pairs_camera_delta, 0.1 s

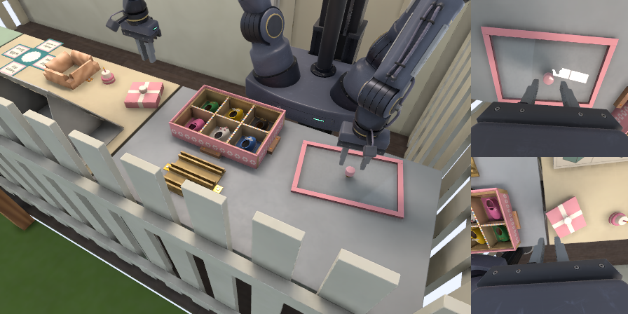R -275 -317 986, 4 64 77, -88 -34 33, 20. L 316 14 838, 3 64 77, -95 -22 23, 44. Base. Camera 732, -4 -63 -77

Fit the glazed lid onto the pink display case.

R: position x=+0 y=+0 z=+0 | L: position x=+1 y=+3 z=+3 rotation rx=+0.0 ry=-0.3 rz=-0.4 | base forward=+0 left=+0 turn_left=+0.0
